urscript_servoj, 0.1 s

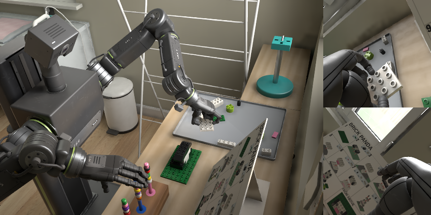R joints 147 78 -111 115 101 -61 17, 471 -281 286, 31 14 -94, 85 40 34, 81, tips 13 -10 103, 18 89 104, 3 90 105, -11 90 102, -24 88 86. L joints 133 37 -128 115 78 -69 98, 526 164 106, 2 -2 -100, -93 -36 -1, 26, tips 14 -14 91, 14 -68 91, 5 -38 53, -9 -36 47, -19 -36 43. Torso joints 507. Base. Camera 771 -652 854, -36 70 -61, 91 40 -8
servoj([2.5709, 1.3578, -1.9361, 2.0087, 1.7632, -1.0728, 0.2939]) # right
rq_move(0) # right
set_thumb([0.013, -0.010, 0.103]) # right
set_index([0.018, 0.089, 0.104]) # right
set_middle([0.003, 0.090, 0.105]) # right
set_ring([-0.011, 0.090, 0.102]) # right
set_little([-0.024, 0.088, 0.086]) # right
servoj([2.3199, 0.6472, -2.2300, 2.0118, 1.3534, -1.2049, 1.7152]) # left
rq_move(171) # left
set_thumb([0.014, -0.014, 0.091]) # left
set_index([0.014, -0.068, 0.091]) # left
set_middle([0.005, -0.038, 0.053]) # left
set_ring([-0.009, -0.036, 0.047]) # left
set_little([-0.019, -0.036, 0.043]) # left
set_torso([0.507])
set_base([0.000, 0.000, 0.0000])

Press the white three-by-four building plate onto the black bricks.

servoj([2.5722, 1.3558, -1.9349, 2.0059, 1.7653, -1.0745, 0.2932]) # right
servoj([2.3316, 0.6118, -2.1783, 2.1098, 1.3571, -1.1335, 1.6639]) # left
rq_move(219) # left
set_thumb([0.013, -0.024, 0.088]) # left
set_index([0.015, -0.056, 0.088]) # left
set_ring([-0.009, -0.036, 0.046]) # left
set_little([-0.018, -0.035, 0.043]) # left
set_torso([0.506])
set_base([0.000, 0.000, -0.0001])
